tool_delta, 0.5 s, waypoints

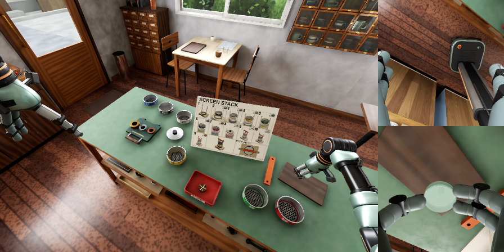R 550 702 353, 5 100 7, -98 6 -16, 31, tips 0 -27 129, 12 22 131, -12 22 131. L -367 310 272, 0 100 0, 100 0 2, 126, tips 0 75 145, 12 -74 147, -12 -74 147. Base. Camera 782, 0 72 69, 100 0 0

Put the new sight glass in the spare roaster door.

R442628370532458460486t500504499i500496498m500496498 L500499500 B500500500
